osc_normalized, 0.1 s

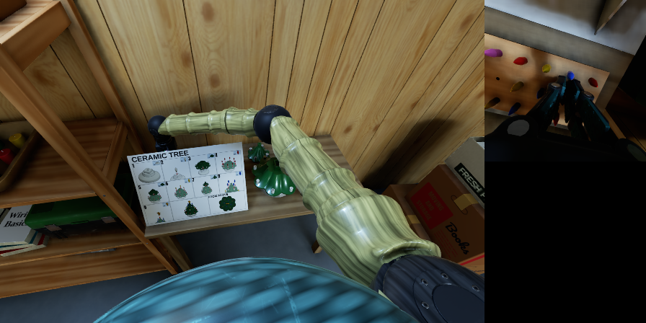R 872 72 46, 0 0 -100, 16 99 0, 11. Base. Head -19 49. Camera 124 -25 848, 62 -21 -76, -32 -95 0

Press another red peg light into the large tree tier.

[0.002, -0.002, 0.066, 0.000, 0.000, 0.000, 1.00, 0.000, 0.000, 0.000, 0.000, 0.000]
